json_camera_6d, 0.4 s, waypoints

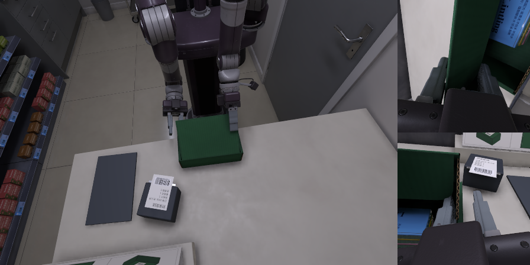R -86 -3 740, 8 95 -31, -98 1 -22, 29. L 122 -26 707, 11 95 30, -1 -30 95, 46. Base. Camera 1605, -9 -49 -87
{"right": {"position": [-0.086, -0.003, 0.740], "rotation": [0.205, -0.325, -0.923, -0.975, 0.012, -0.220], "gripper": 0.029}, "left": {"position": [0.122, -0.026, 0.707], "rotation": [-0.994, 0.110, 0.027, -0.008, -0.304, 0.953], "gripper": 0.046}, "base": [0.000, 0.000, 0.000]}

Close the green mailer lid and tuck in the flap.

{"right": {"position": [-0.093, 0.030, 0.724], "rotation": [0.564, -0.226, -0.794, -0.823, -0.075, -0.563], "gripper": 0.030}, "left": {"position": [0.122, -0.028, 0.725], "rotation": [-0.993, 0.114, 0.014, -0.026, -0.335, 0.942], "gripper": 0.063}, "base": [0.000, 0.000, 0.000]}
